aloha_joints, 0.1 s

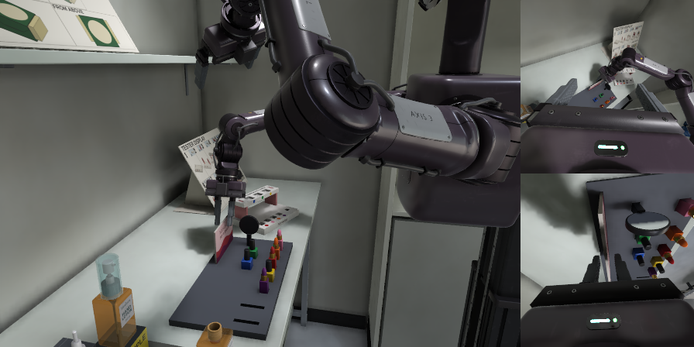R joints 88 31 -98 66 -68 18 37, 597 -137 113, 0 34 -94, -100 -1 0, 27. L joints 104 45 -50 102 -83 14 -55, 510 68 544, 43 -65 -62, -63 -71 31, 110. Torso joints 766. Base. Camera 265 804 559, 22 -93 -29, -97 -23 0
[1.810, 0.782, -0.880, 1.775, -1.455, 0.249, -0.958, 1.00, 1.527, 0.537, -1.716, 1.155, -1.193, 0.310, 0.651, 0.24, 0.766, 0.000, 0.000, 0.000]

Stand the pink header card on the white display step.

[1.810, 0.782, -0.879, 1.775, -1.455, 0.249, -0.958, 1.00, 1.503, 0.529, -1.721, 1.137, -1.169, 0.302, 0.641, 0.24, 0.766, 0.000, 0.000, 0.000]
